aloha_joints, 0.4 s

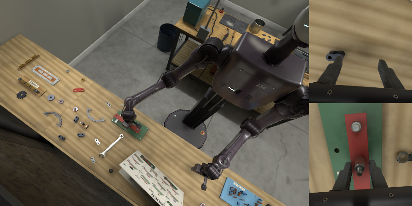R joints 12 22 18 58 -52 -69 -64, 454 -443 857, 0 0 -100, 100 1 0, 31. L joints 5 -1 -14 82 -4 -88 25, 467 119 900, -1 0 -100, 13 -99 0, 66. Torso joints 942. Base. Camera 701 -215 1967, -41 -14 -90, -54 83 11
[0.093, -0.023, -0.245, 1.431, -0.064, -1.528, 0.442, 0.60, 0.213, 0.385, 0.315, 1.005, -0.908, -1.202, -1.114, 0.29, 0.942, 0.000, 0.000, 0.000]

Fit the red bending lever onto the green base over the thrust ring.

[0.092, -0.023, -0.245, 1.432, -0.064, -1.527, 0.442, 0.60, 0.213, 0.394, 0.282, 0.979, -0.870, -1.170, -1.128, 0.19, 0.942, 0.000, 0.000, 0.000]
